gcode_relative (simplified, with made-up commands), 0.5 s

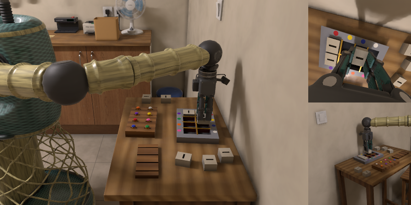R 867 43 79, 0 0 -100, 28 -96 0, 34. Camera 1008 -863 571, -32 84 -45, 94 35 0

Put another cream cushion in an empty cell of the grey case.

G91 G1 X0.7 Y1.0 Z-16.4 A0.0 B0.0 C0.0 S30.1
